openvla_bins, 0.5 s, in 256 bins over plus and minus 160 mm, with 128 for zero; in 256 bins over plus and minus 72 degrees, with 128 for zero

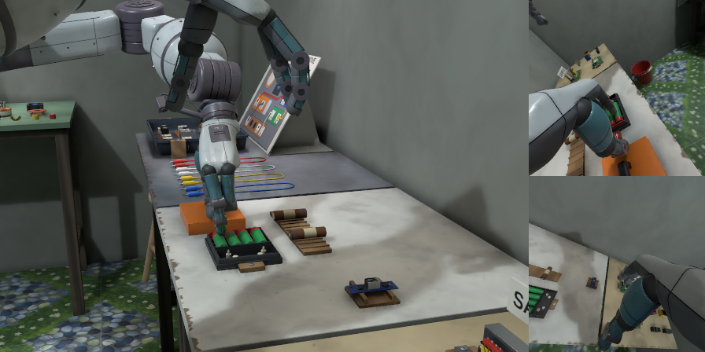R -36 -94 731, 1 96 27, 100 0 -3, 119, tips 21 -14 152, 30 130 154, 6 130 155. L -84 71 1056, 0 97 25, -24 -24 94, 40, tips 21 -16 153, 21 -99 154, 9 -55 93. Camera 395, -1 -96 -27

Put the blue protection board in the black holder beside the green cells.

128 128 128 128 128 128 255 128 128 128 128 128 128 128 128 128 190 122 68 125 126 126 68 128 127 128 128 129 128 128 128 128
